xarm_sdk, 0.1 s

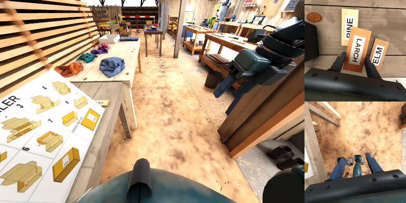R 342 -260 264, 21 15 -97, 3 -99 -14, 60. L 319 551 68, 5 22 -97, 97 -25 -1, 54. Base. Camera 113 -7 451, 75 -6 -66, -9 -100 0
right.set_servo_cartesian([342.1, -260.0, 263.8, -171.5, -12.1, -0.1])
right.set_gripper_position(463)
left.set_servo_cartesian([318.6, 551.5, 67.7, -179.3, -13.1, 75.6])
left.set_gripper_position(418)
base.move(0.0, 0.0, 0.0)

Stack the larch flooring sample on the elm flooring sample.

right.set_servo_cartesian([342.2, -259.9, 263.7, -171.5, -12.1, -0.1])
left.set_servo_cartesian([352.2, 545.9, 65.1, -179.3, -13.1, 75.0])
left.set_gripper_position(351)
